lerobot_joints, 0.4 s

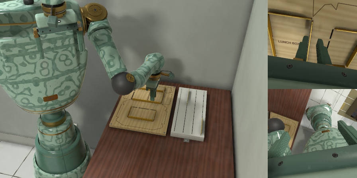R joints 135 2 -93 82 -88 116 -138, 344 55 513, 0 0 -100, 0 -100 0, 110. L joints 64 1 121 122 -17 -100 -53, 124 491 45, 0 1 -100, 76 -65 -1, 20. Torso joints 430. Base. Camera 1180 -36 961, -75 30 -59, 37 93 0
{"right_j1.pos": 135.0, "right_j2.pos": 2.0, "right_j3.pos": -92.5, "right_j4.pos": 82.0, "right_j5.pos": -87.6, "right_j6.pos": 116.2, "right_j7.pos": -137.9, "right_grip.pos": 100, "left_j1.pos": 63.9, "left_j2.pos": 0.5, "left_j3.pos": 121.3, "left_j4.pos": 122.5, "left_j5.pos": -17.5, "left_j6.pos": -100.0, "left_j7.pos": -53.4, "left_grip.pos": 18, "t1.pos": 429.7, "forward.pos": 0.0, "left.pos": 0.0, "turn_left.pos": 0.0}

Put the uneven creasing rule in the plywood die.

{"right_j1.pos": 135.0, "right_j2.pos": 1.9, "right_j3.pos": -92.5, "right_j4.pos": 82.0, "right_j5.pos": -87.6, "right_j6.pos": 116.2, "right_j7.pos": -137.9, "right_grip.pos": 100, "left_j1.pos": 63.0, "left_j2.pos": -0.3, "left_j3.pos": 107.7, "left_j4.pos": 110.3, "left_j5.pos": -22.8, "left_j6.pos": -103.2, "left_j7.pos": -60.9, "left_grip.pos": 18, "t1.pos": 429.6, "forward.pos": -0.1, "left.pos": 0.0, "turn_left.pos": 0.0}
